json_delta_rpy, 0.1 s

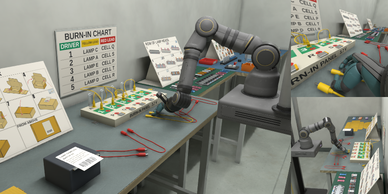R 487 155 0, 67 23 -70, 33 -94 0, 11, tips 14 23 91, 14 57 91, 6 36 62. Base. Camera -141 1209 499, 51 -80 -32, -84 -54 2

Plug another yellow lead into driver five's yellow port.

{"arm": {"grip": 0.11, "thumb": {"thumb_x": -0.2, "thumb_y": 2.1, "thumb_z": 0.5}, "index": {"index_x": 0.4, "index_y": -3.3, "index_z": -0.7}}}
